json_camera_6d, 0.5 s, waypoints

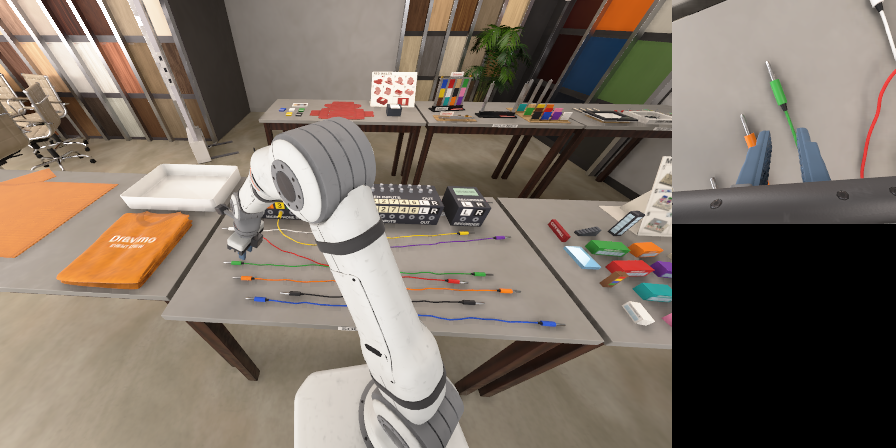R -292 91 724, -32 62 72, 33 -64 70, 24. Base. Camera 1490, 0 -74 -68
{"arm": {"position": [-0.292, 0.091, 0.724], "rotation": [-0.890, -0.456, 0.002, 0.328, -0.638, 0.697], "gripper": 0.024}, "base": [0.000, 0.000, 0.000]}

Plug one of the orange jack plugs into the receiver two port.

{"arm": {"position": [-0.284, 0.124, 0.692], "rotation": [-0.939, -0.282, -0.196, 0.050, -0.675, 0.736], "gripper": 0.024}, "base": [0.000, 0.000, 0.000]}
